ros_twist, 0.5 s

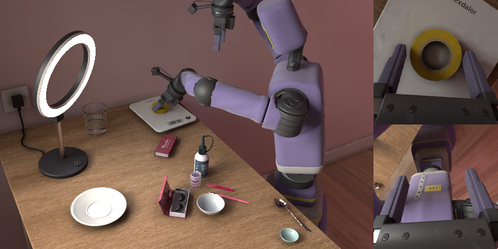R 322 -63 321, 0 0 -100, 0 -100 0, 68. L 524 -87 44, 59 -17 -79, -28 -96 0, 68. Camera 96 1264 859, 20 -82 -54, -97 -26 4

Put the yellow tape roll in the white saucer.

right_twist: {linear: {x: 0.000, y: 0.000, z: 0.000}, angular: {x: 0.00, y: 0.00, z: 0.00}}
right_gripper: {position: 0.068}
left_twist: {linear: {x: 0.002, y: -0.002, z: -0.011}, angular: {x: 0.00, y: 0.00, z: 0.02}}
left_gripper: {position: 0.062}
